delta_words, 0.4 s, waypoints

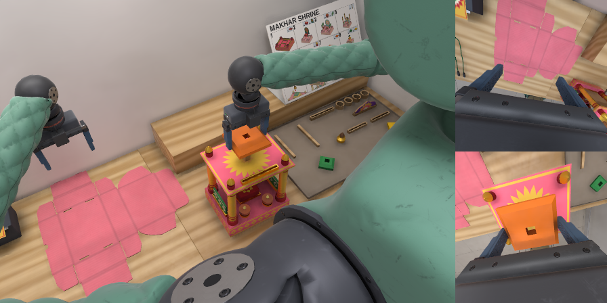R 24 727 710, 0 100 0, 88 0 47, 99. L -455 725 661, 0 100 0, 83 0 56, 110. Base. Camera 1043, -3 74 67, 100 4 0

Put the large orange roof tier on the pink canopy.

R down 27 tipaway 0 close 10 L right 0 tipaway 0 B500500500
